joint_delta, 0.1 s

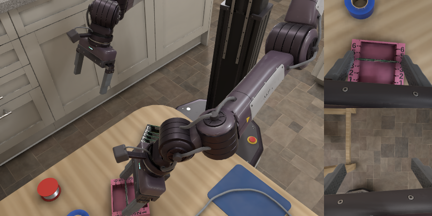R joints -8 14 -6 115 -13 -82 31, 478 -234 68, 41 -11 -91, -12 -99 7, 110. L joints 42 5 -15 46 -48 -45 12, 687 78 40, 37 -39 -84, -73 -69 0, 80. Torso joints 783. Camera 892 326 662, -55 -39 -74, -57 82 -1

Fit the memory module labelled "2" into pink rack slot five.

R499500500501500500500500 L499500501505498498502500
